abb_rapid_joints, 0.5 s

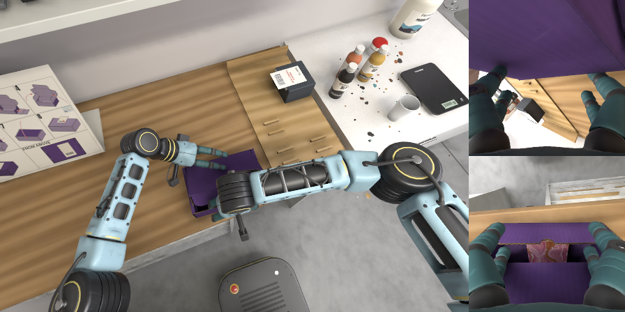R joints 82 11 -94 92 78 -84 -6, 427 36 988, 7 -1 -100, 3 100 0, 103, tips 18 -60 131, 19 60 131, -19 60 131, -19 -60 131. L joints 66 24 -66 57 102 -74 -102, 584 62 1000, -5 -64 -77, 55 62 -56, 99, tips 19 58 130, 19 -57 131, -19 -57 131, -19 57 131. Torso joints 797. Base. Camera 316 75 1638, 36 -13 -92, -31 -95 1
T_ROB_R: MoveAbsJ [81.7,10.7,-94.5,92.5,77.5,-84.2,-5.5], vmax, fine, tool0;
T_ROB_R: g_MoveTo 103.2;
T_ROB_R: Set_thumb [18.3,-59.7,131.3];
T_ROB_R: Set_index [18.6,59.7,131.4];
T_ROB_R: Set_middle [-18.6,60.2,131.1];
T_ROB_R: Set_ring [-18.6,-59.9,131.1];
T_ROB_L: MoveAbsJ [65.8,23.9,-65.6,56.7,101.6,-74.4,-101.8], vmax, fine, tool0;
T_ROB_L: g_MoveTo 98.6;
T_ROB_L: Set_thumb [18.7,57.6,130.3];
T_ROB_L: Set_index [18.6,-57.2,131.4];
T_ROB_L: Set_middle [-18.6,-56.7,131.3];
T_ROB_L: Set_ring [-18.6,57.1,131.4];
Set_torso [796.8];
Set_base [0.0,0.0,0.0];

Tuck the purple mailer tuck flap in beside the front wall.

T_ROB_R: MoveAbsJ [82.1,11.2,-95.7,95.5,73.6,-83.2,-2.4], vmax, fine, tool0;
T_ROB_R: g_MoveTo 103.8;
T_ROB_R: Set_thumb [18.4,-59.9,131.3];
T_ROB_R: Set_index [18.6,60.1,131.3];
T_ROB_R: Set_middle [-18.6,60.1,131.0];
T_ROB_R: Set_ring [-18.6,-60.3,131.0];
T_ROB_L: MoveAbsJ [66.2,26.3,-68.9,65.6,94.5,-70.0,-95.6], vmax, fine, tool0;
T_ROB_L: g_MoveTo 98.5;
T_ROB_L: Set_thumb [18.7,57.6,131.3];
T_ROB_L: Set_index [18.6,-57.5,131.3];
T_ROB_L: Set_middle [-18.6,-57.0,131.2];
T_ROB_L: Set_ring [-18.6,57.5,131.3];
Set_base [0.1,-0.2,0.0];
